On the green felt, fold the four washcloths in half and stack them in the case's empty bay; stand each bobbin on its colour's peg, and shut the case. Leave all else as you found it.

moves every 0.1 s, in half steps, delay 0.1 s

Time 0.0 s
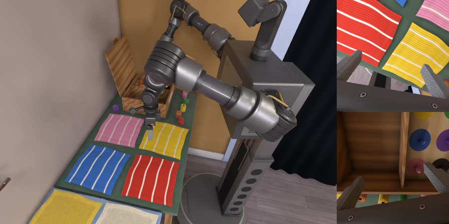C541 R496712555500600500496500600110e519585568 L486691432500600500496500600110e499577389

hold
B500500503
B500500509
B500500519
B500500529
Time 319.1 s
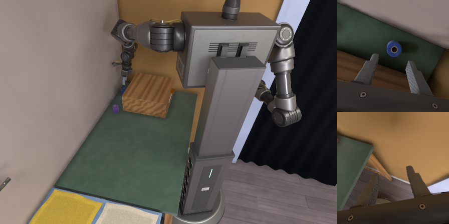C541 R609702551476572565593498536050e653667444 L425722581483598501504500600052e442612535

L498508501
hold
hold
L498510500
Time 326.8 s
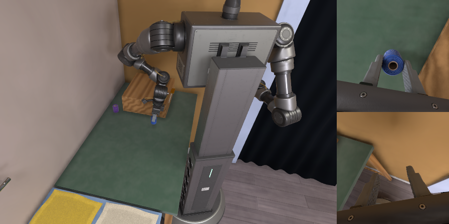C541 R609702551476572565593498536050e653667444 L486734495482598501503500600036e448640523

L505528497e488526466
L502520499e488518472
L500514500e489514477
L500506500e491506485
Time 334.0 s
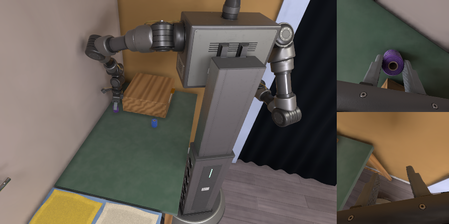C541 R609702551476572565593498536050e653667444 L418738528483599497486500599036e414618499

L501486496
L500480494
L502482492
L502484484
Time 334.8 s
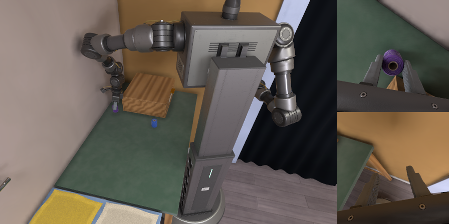C541 R609702551476572565593498536050e653667444 L419734520483598498486500599036e410614493

L525496459
L533498467500504500500
L542498471500506500500
L556500473500508500500
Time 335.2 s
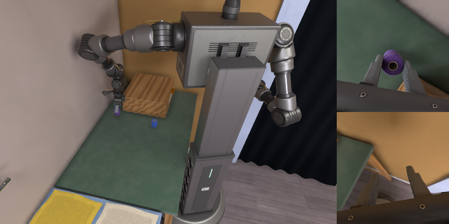C541 R609702551476572565593498536050e653667444 L425733513483598498488500599036e409614490

L567500469500508500500
L580502468500510500500e514520520
L586500470500510500500
L590500471500508500500
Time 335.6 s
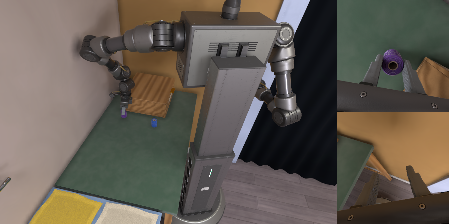C541 R609702551476572565593498536050e653667444 L439733508482598499494500600036e411617492

L587500472500508500500
L587502472500508500500
L580502475498510500500
L571502479498510500500
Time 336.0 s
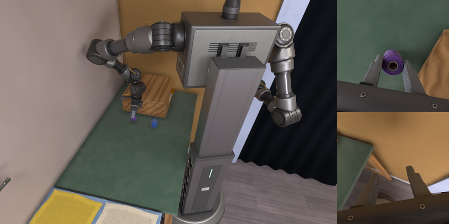C541 R609702551476572565593498536050e653667444 L456733502482598500500500600036e417625499

L560502484500508500500
L551506486500504500500
L544510488
L533514492
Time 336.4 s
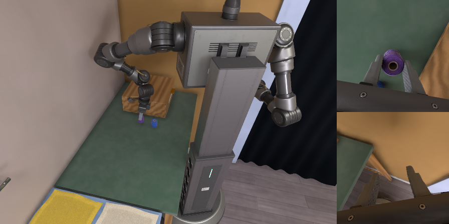C541 R609702551476572565593498536050e653667444 L466734500483598501504500600036e424631504

L524514494
L516514496
L507512498
L502512499
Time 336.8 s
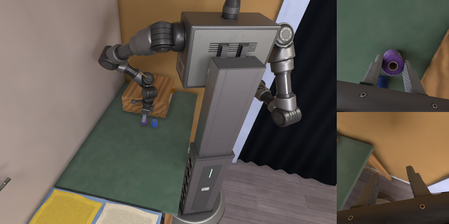C541 R609702551476572565593498536050e653667444 L470737499482598501504500600036e427635505

L500508500
L500504500
hold
hold
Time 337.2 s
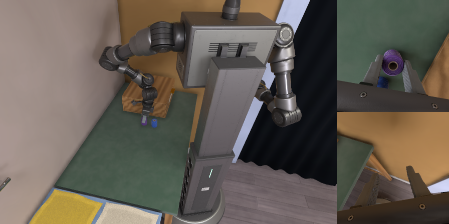C541 R609702551476572565593498536050e653667444 L470738499483598501504500600036e427635505

L500500500500500500516
hold
hold
hold
hold
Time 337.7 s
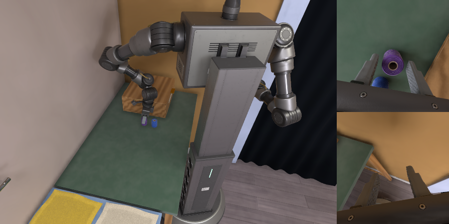C541 R609702551476572565593498536050e653667444 L470738499483598501504500600052e427635505

hold
L500484500500502498500
L502468500
L501452502501502496500e489470512
L501448502
L501444502499502498500
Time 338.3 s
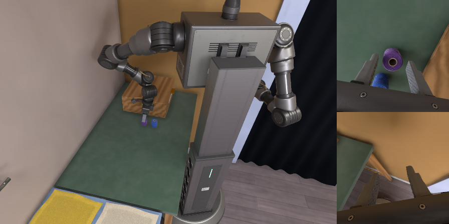C541 R609702551476572565593498536050e653667444 L470732499484599501505499600052e425630507

L503444503499502498503
L506444510499502496500
L509444515499502496504
L515446524499504496500
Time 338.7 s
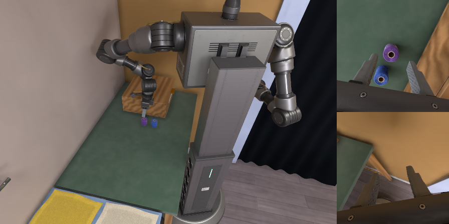C541 R609702551476572565593498536050e653667444 L471721500487599501506500600056e424624510

L519450533499504496500
L523458541499504496500
L524468543499502496505
L532480547499504496500
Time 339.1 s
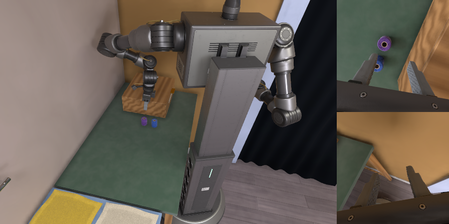C541 R609702551476572565593498536050e653667444 L474712506490599501508500600061e426619517

L536490552500504498503
L547496561500504500500
L557496570500504500503e565482572
L565496578500504500500e574478574
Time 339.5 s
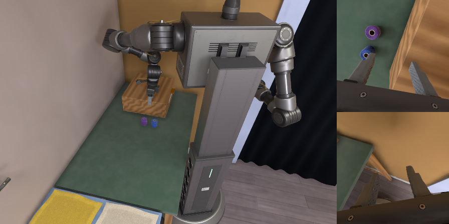C541 R609702551476572565593498536050e653667444 L482710517491600501511500599067e434617527

L571496581500506500503
L573496580e581478565
L571496577500504500503e584472562
L570496575500504500500e579472555
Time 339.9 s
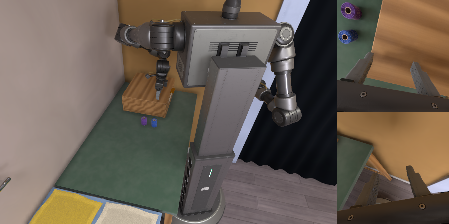C541 R609702551476572565593498536050e653667444 L495709532491600501514500599073e450612541

L566498568500504500503
L558500558500504500500
L550500549502504500500
L541502541502504499500
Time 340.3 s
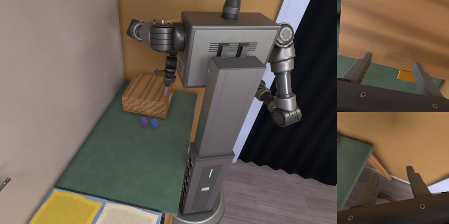C541 R609702551476572565593498536050e653667444 L507709545491600501516501599076e462610547

L535504531
L531508526500502500500
L527512523500502500500
L524512520500502500500
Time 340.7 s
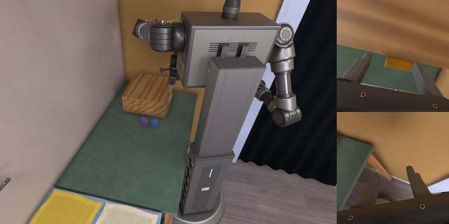C541 R609702551476572565593498536050e653667444 L514710551491600502518500598076e469611549

L517510515500502500500
L511506507
hold
hold
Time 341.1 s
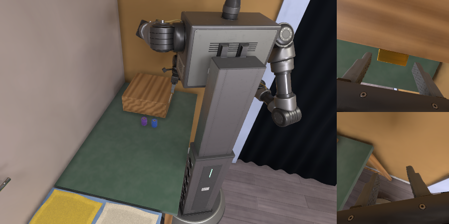C541 R609702551476572565593498536050e653667444 L517712554491600501519500598076e471612549

hold
L498508500
L498518501500500500497
L498526501
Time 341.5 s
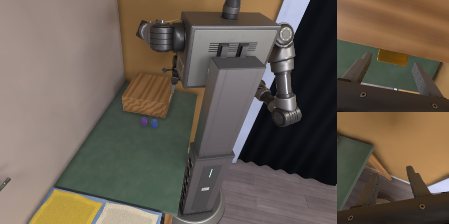C541 R609702551476572565593498536050e653667444 L517713554491600501519500598076e471613549

L498526501
L498524500
L498522500
hold
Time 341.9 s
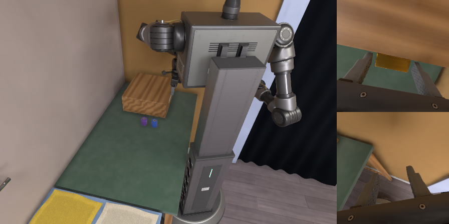C541 R609702551476572565593498536050e653667444 L517718554491600501519500598073e472616548

hold
L500500500
hold
hold
L500500500500500500495
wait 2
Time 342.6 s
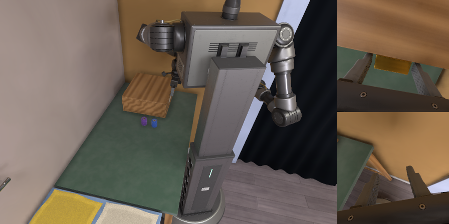C541 R609702551476572565593498536050e653667444 L517719554491600502519500598068e472617548

L500500500500500500495
hold
L500500500500500500495
hold
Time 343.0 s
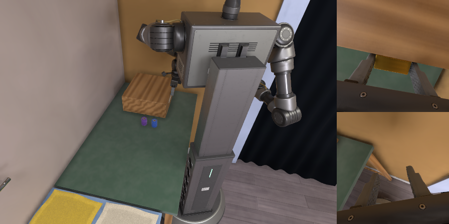C541 R609702551476572565593498536050e653667444 L516719554491600501519500598060e472617548

L500500500500500500495
hold
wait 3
L500490500
L500480500502500500500
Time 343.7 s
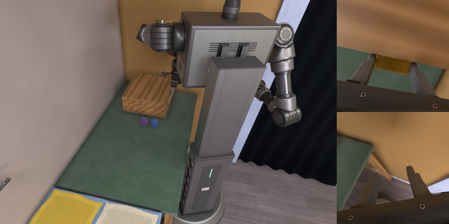C541 R609702551476572565593498536050e653667444 L516719554491600501519500598060e472616548

L498470501
L498464501501500502500
L496458501
L496454501501500504500
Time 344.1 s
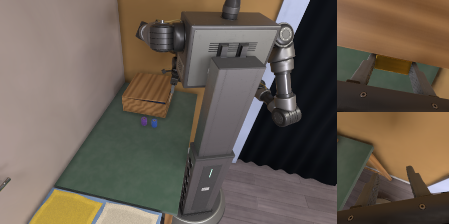C541 R609702551476572565593498536050e653667444 L516712554491600502520500598060e471612549

L493452502
L493450502501500504500e503452513
L491450502e506436516
L489450503501500504500
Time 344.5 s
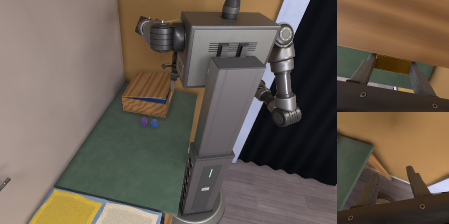C541 R609702551476572565593498536050e653667444 L515703554489599502520500598060e471604551

L489450503501500504500
L487452503e500450506
L487458503501500502500e502444507
L489462503e503448505
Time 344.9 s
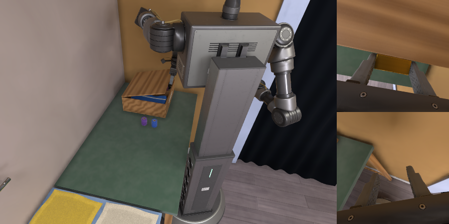C541 R609702551476572565593498536050e653667444 L512695555488599503520500598060e470593553

L489468501501500504500
L491474502
L496484501
hold
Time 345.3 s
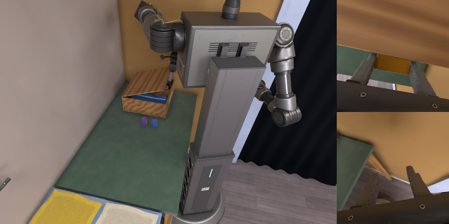C541 R609702551476572565593498536050e653667444 L511690555486599503520500598060e470588553

L500498500
L500498500
hold
L498492501
L493480502
L487468503501500502500
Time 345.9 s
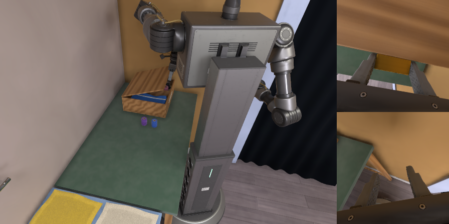C541 R609702551476572565593498536050e653667444 L510688555486599503520500598060e469587553

L483462504
L480458505501500504500
L476452504e491454494
L472448505501500504500e494436492
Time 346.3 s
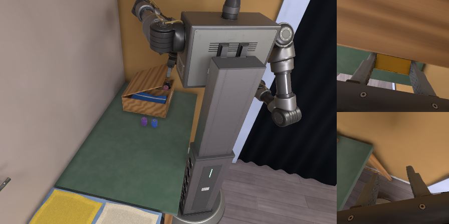C541 R609702551476572565593498536050e653667444 L507681556485599503520500598060e466580552

L469446507501500504500e490432489
L465446508501500504500e485440486
L461444509503500505500
L456442510503500505500
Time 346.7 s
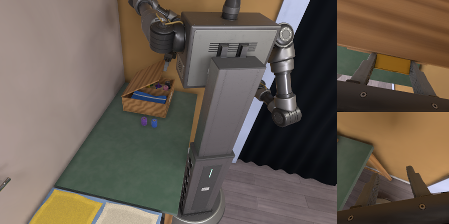C541 R609702551476572565593498536050e653667444 L501672557483599503520500598060e464571550

L452442511500500506500
L448442512500500506500
L443444513502500507500
L439444514e465446465
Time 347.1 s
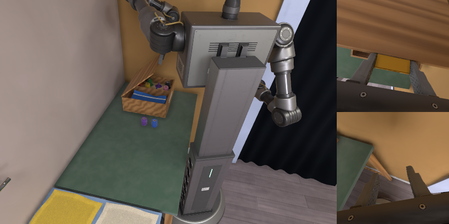C541 R609702551476572565593498536050e653667444 L491660559481598504520500598060e455560544

L435448515502500507500e472436462
L430448516e471440458
L428452515502500507500
L424454516
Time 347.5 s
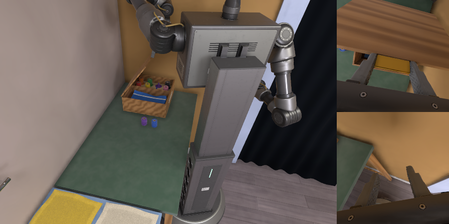C541 R609702551476572565593498536050e653667444 L478650562478597504519500598060e448550535

L424458516502500507500
L422464516502500507500
L421468518
L421472518502500507500
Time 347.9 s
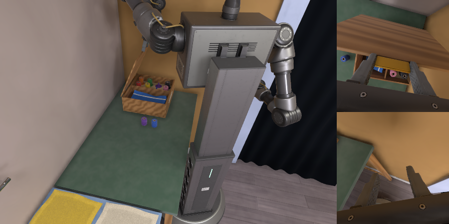C541 R609702551476572565593498536050e653667444 L463643564475597505520500598060e440546528

L421476518
L422482516500500506500e472492470
L424486516501500504500e476496473
L426490517502500507500e477500478
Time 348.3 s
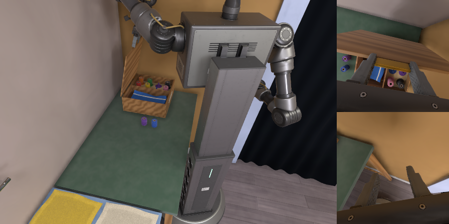C541 R609702551476572565593498536050e653667444 L448639567472596505520500598060e434545522

L428492515e478504480
L431496514503500505500e482506483
L435500515501500504500
L439502514501500504500
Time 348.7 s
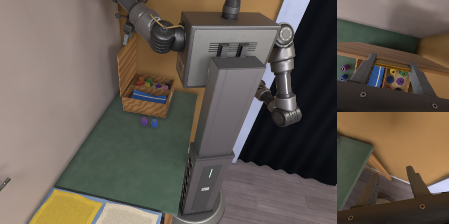C541 R609702551476572565593498536050e653667444 L435638570470595506520500598060e430546518

L443504513501500504500
L448506512501500504500
L452506511501500504500
L459506508e486518497
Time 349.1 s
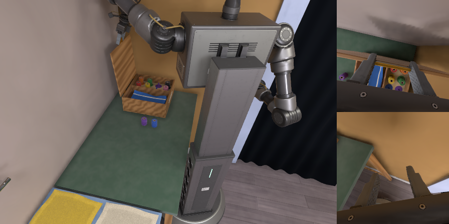C541 R609702551476572565593498536050e653667444 L425639572468595506520500598060e427549516

L463508507e488518497
L472506505501500502500
L484504504501500502500
hold
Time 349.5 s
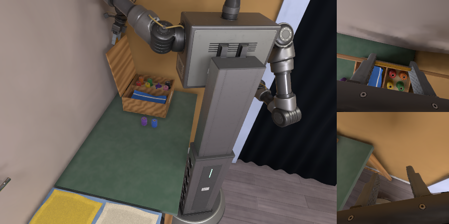C541 R609702551476572565593498536050e653667444 L419640573467594507520500598060e425551516

L502500500
hold
L500502500500500500514
hold
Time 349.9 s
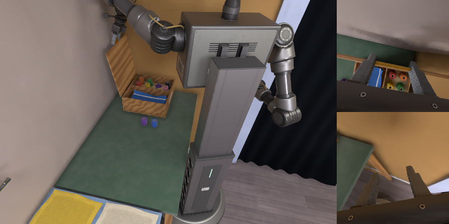C541 R609702551476572565593498536050e653667444 L419640573467594507520500598060e426551516

hold
hold
hold
hold
L504490499
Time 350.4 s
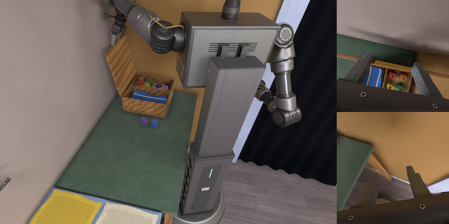C541 R609702551476572565593498536050e653667444 L419641573467594507520500598074e426551516

L509480498
L515474498
L517476496
L524486494
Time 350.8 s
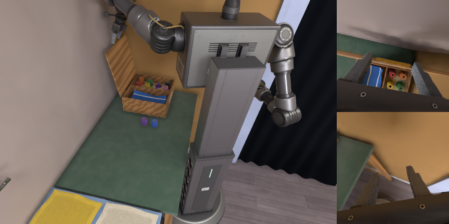C541 R609702551476572565593498536050e653667444 L421637573467594507520500598074e426549515

L532498494500500498497
L542512488499500496500
L549516485498500493500
L553520484498500493497
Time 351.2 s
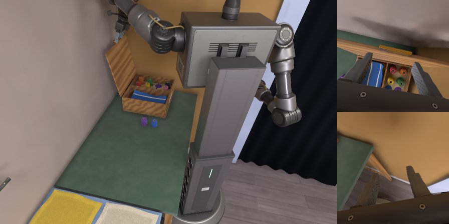C541 R609702551476572565593498536050e653667444 L427637571468595507520500598071e427549516

L556522483500500494497
L554530480500498494500
L554538480498498491500
L555552479498498491500
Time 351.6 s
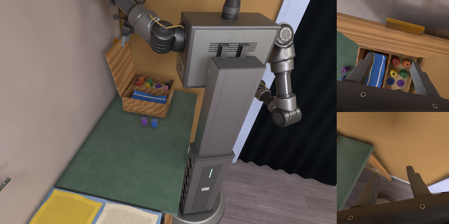C541 R609702551476572565593498536050e653667444 L438642568472596506519500598068e428551518

L555562477499498489496e505530522
L556574473498496491500e502536523
L557582471499496489500e504544526
L557590469498498491500e507554531
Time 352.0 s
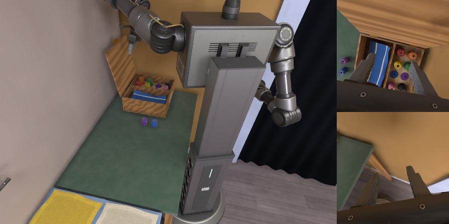C541 R609702551476572565593498536050e653667444 L448655563478597504517500599064e429558523

L556592466498498491496e502566527
L554594464498496491500e500576525
L552594464499496489500e496592517
L548590463500498490500e495588511
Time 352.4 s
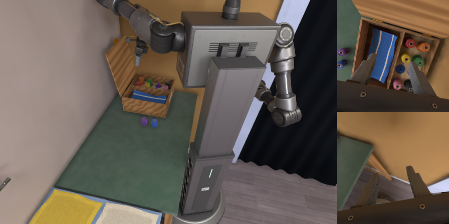C541 R609702551476572565593498536050e653667444 L459673557483599502515500599060e429572528

L545586462500498490496e501580511
L541578459498498491500
L537568460498496491500
L532558454500496492500
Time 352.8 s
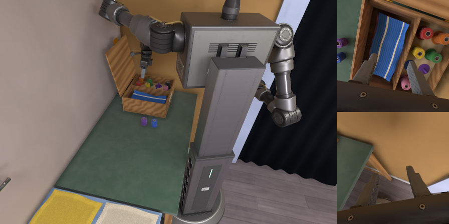C541 R609702551476572565593498536050e653667444 L467689549489599501513500599056e430585530

L528552447500494492500
L522544435500496494500e486558480
L518542426500494494497e478558472
L513540421e479556470
